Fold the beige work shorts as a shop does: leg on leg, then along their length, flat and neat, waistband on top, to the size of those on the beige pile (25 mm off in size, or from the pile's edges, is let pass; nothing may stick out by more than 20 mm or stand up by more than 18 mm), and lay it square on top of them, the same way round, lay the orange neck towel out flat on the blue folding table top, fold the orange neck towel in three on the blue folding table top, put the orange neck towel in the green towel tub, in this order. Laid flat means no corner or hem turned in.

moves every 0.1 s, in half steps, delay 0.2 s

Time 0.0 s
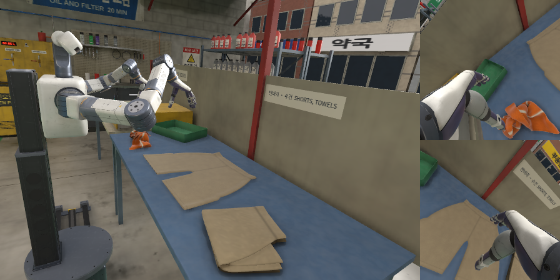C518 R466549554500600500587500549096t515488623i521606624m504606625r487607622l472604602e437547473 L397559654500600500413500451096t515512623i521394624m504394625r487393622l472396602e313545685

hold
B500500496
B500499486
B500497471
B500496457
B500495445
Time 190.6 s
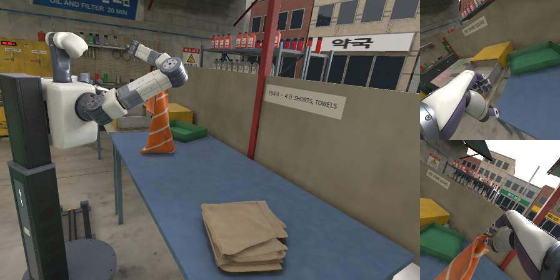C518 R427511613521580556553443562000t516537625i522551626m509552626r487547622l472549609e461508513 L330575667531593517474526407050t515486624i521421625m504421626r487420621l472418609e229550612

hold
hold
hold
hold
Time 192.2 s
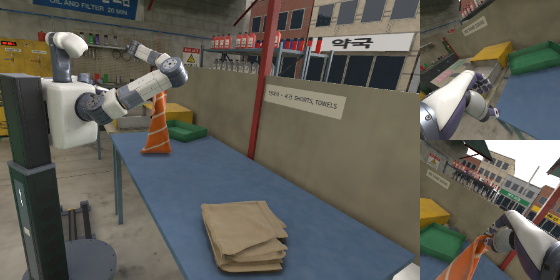C518 R427511613521580556553443562000t516537625i522551626m509552626r487547622l472549609e461508513 L330575667531593517474526407050t515486624i521421625m504421626r487420621l472418609e229550612

hold
hold
hold
hold
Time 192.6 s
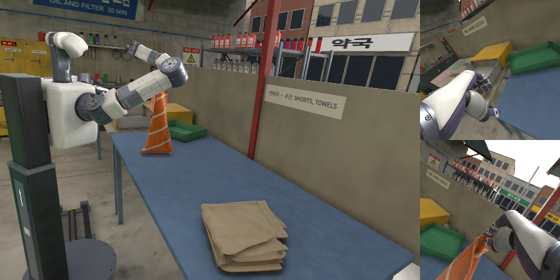C518 R427511613521580556553443562000t516537625i522551626m509552626r487547622l472549609e461508513 L330575667531593517474526407050t515486624i521421625m504421626r487420621l472418609e229550612

hold
hold
hold
hold
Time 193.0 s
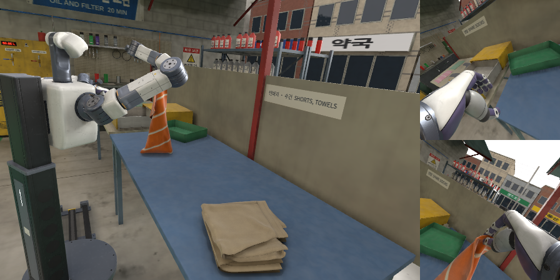C518 R427511613521580556553443562000t516537625i522551626m509552626r487547622l472549609e461508513 L330575667531593517474526407050t515486624i521421625m504421626r487420621l472418609e229550612

hold
hold
hold
hold
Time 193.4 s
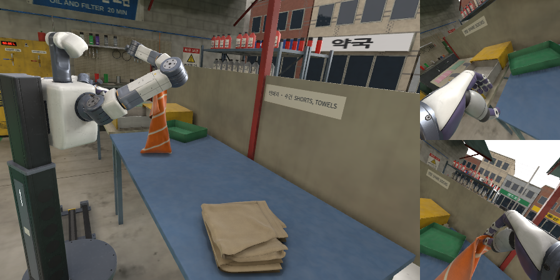C518 R427511613521580556553443562000t516537625i522551626m509552626r487547622l472549609e461508513 L330575667531593517474526407050t515486624i521421625m504421626r487420621l472418609e229550612

hold
hold
hold
hold
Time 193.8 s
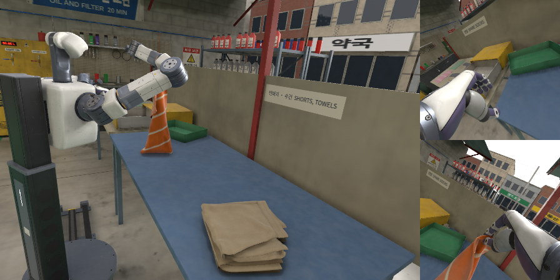C518 R427511613521580556553443562000t516537625i522551626m509552626r487547622l472549609e461508513 L330575667531593517474526407050t515486624i521421625m504421626r487420621l472418609e229550612

hold
hold
hold
hold
